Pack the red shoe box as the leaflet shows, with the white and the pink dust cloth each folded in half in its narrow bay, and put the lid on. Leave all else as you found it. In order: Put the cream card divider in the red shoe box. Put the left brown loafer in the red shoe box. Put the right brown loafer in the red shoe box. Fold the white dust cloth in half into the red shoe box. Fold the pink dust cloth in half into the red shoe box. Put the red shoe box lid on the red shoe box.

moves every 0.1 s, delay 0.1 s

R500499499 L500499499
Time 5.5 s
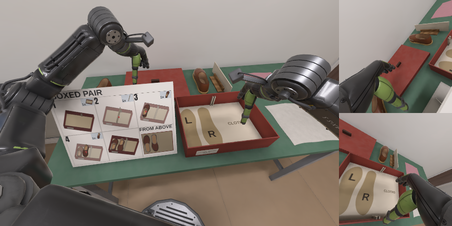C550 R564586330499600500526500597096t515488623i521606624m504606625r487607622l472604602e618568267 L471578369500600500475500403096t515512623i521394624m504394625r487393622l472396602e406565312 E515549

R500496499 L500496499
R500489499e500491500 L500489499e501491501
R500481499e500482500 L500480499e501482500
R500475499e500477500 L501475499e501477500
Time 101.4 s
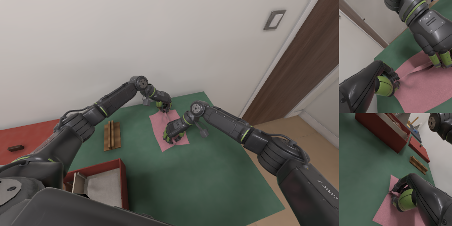C550 R507651333498600499403498475009t516540620i521562623m504568624r487565622l473567609e578590286 L493640374501600501403501475000t516457622i521444625m505448624r487451621l473449610e424592310 E514549

Rt499495502
Rt499495502i500502501m500500501
Rl500499500
Rt500496502r500499500
Rt500501500i500499500m500498500l500499500
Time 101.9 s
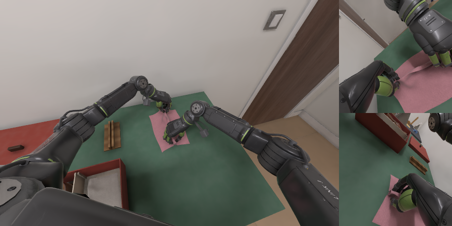C550 R507650333498600500403498475015t515535623i521563624m504568625r487562622l472564609e578590286 L493640374501600501403501475000t516457622i521444625m505448624r487451621l473449610e425592310 E514549

Rt501506498i500495499m500497499l500499500
Rt501511496i500492498m500495499r500499500l500499500
Rt501511496l500499500
Rr500498500l500499500
Ri499495499m500497500l500498500
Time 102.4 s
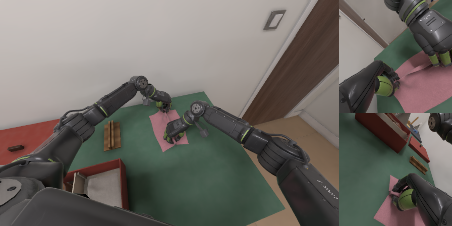C550 R507651333498600500403498475003t516543620i521559624m504564624r487561622l472563609e578590286 L493640374501600501403501475000t516457622i521444625m505448624r487451621l473449610e425592310 E514549

Rt501505499
Rr500499500
Rt501506498i500494498m500498499r500498500l500499500
Rt501507498i500493498m500498499l500498500
Rr500498500
hold
Rm501498500
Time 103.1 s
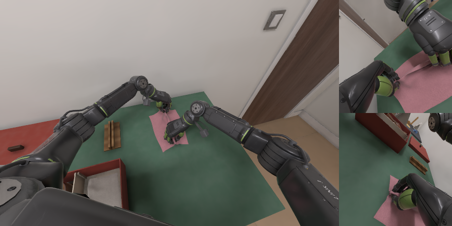C550 R507650333498600499403498475001t516543621i521559624m504561624r487557622l472559609e578590286 L493640374501600501403501475000t516457622i521444625m505448624r487451621l473449610e424592310 E514549

R501499499l500499500
R500497499t501507497r500499499
R500494499i500492498
R500490498m500498499
R500486497
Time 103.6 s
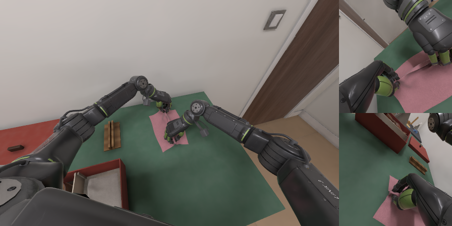C550 R507649333499600499403498475001t516543621i521558625m505560624r487556621l472558609e578589286 L493640374501600501403501475000t516457622i521444625m505448624r487451621l473449610e424592310 E514549

R500482497t501508497r500499500l500499500
R500481497500500499500
R500482496i499492497
R499486497m500498500
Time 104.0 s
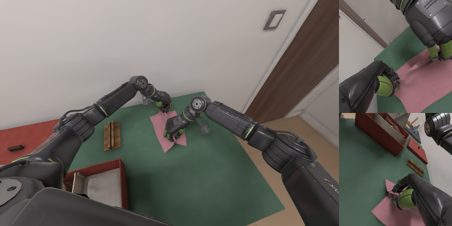C550 R506642332499600500403499475001t516543622i522558625m505559624r487555621l472557609e580587287 L493640374501600501403501475000t516457622i521444625m505448624r487451621l473449610e424592310 E514549

hold
hold
Rt501509497
hold
R501491499m500498499 L501491499
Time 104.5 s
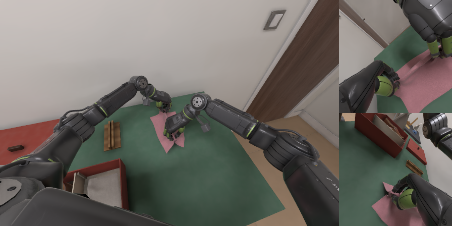C550 R506640332499600500403499475000t516543622i521558625m504559624r487555621l472557609e581586288 L493640374501600501403501475000t516457622i521444625m505448624r487451621l473449610e424592310 E514549

R501477499i499491497r500499500l500499500 L501477499
R501465498 L500464498e494484507
R501458498 L500457498
R500458491500502500500e510480504 L503458492500502500500
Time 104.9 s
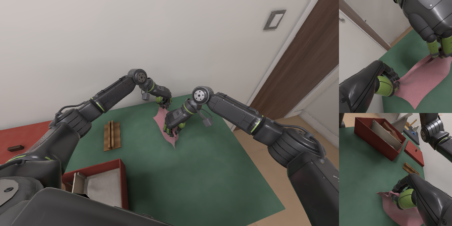C550 R506629332499600500403499475000t516543622i521558625m504559624r487554621l472556609e583582289 L493629374501600501403501475000t516457622i521444625m505448624r487451621l473449610e423589311 E514549

R499462479500506500500 L509462481500506500500
R498473467500509500500 L514472470500509500500
R497486458500511500500 L518485462499511500500
R497496457499511500500 L517495462499511500500
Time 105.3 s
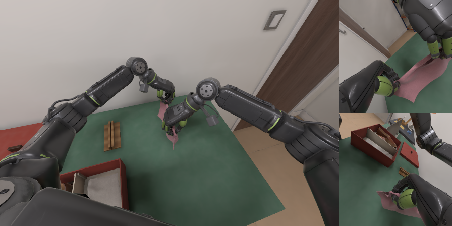C550 R505615322500600501401500485000t516543622i521558625m504559624r487554621l472556609e590576288 L498615365501600502401501485000t516457622i521444625m505448624r487451621l473449610e420584313 E514549

R497499463499510501500 L515498467499510500500
R498499475499506501500 L510499478499507500500
R499499489 L504500490
hold
